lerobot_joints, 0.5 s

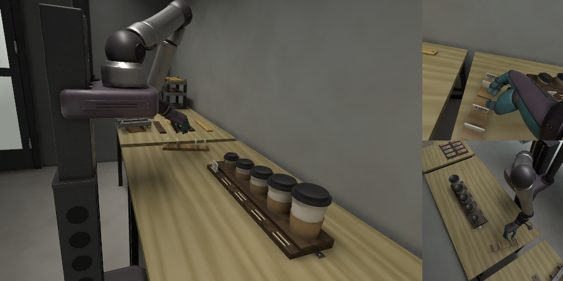R joints -44 64 20 122 53 -65 23, 336 313 101, 21 35 -91, 94 -33 9, 14, tips 15 32 125, 24 61 126, 7 62 125, -10 40 66, -22 39 60. Torso joints 876. Base. Camera -17 -851 448, 39 87 -30, 92 -39 7
{"j1.pos": -44.4, "j2.pos": 63.8, "j3.pos": 20.4, "j4.pos": 122.3, "j5.pos": 53.4, "j6.pos": -64.6, "j7.pos": 23.4, "grip.pos": 15, "thumb_x.pos": 14.7, "thumb_y.pos": 32.2, "thumb_z.pos": 124.8, "index_x.pos": 23.9, "index_y.pos": 61.5, "index_z.pos": 125.7, "middle_x.pos": 6.6, "middle_y.pos": 61.9, "middle_z.pos": 125.2, "ring_x.pos": -10.2, "ring_y.pos": 40.1, "ring_z.pos": 65.9, "little_x.pos": -21.6, "little_y.pos": 38.6, "little_z.pos": 59.9, "t1.pos": 875.6, "forward.pos": 0.0, "left.pos": 0.0, "turn_left.pos": 0.0}

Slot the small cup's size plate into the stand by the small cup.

{"j1.pos": -46.6, "j2.pos": 69.1, "j3.pos": 20.3, "j4.pos": 120.3, "j5.pos": 52.9, "j6.pos": -67.5, "j7.pos": 26.4, "grip.pos": 15, "thumb_x.pos": 14.7, "thumb_y.pos": 32.2, "thumb_z.pos": 124.7, "index_x.pos": 23.9, "index_y.pos": 61.3, "index_z.pos": 125.2, "middle_x.pos": 6.6, "middle_y.pos": 62.0, "middle_z.pos": 125.2, "ring_x.pos": -10.3, "ring_y.pos": 40.3, "ring_z.pos": 65.4, "little_x.pos": -21.2, "little_y.pos": 39.1, "little_z.pos": 59.5, "t1.pos": 875.6, "forward.pos": -0.2, "left.pos": 0.0, "turn_left.pos": 0.0}
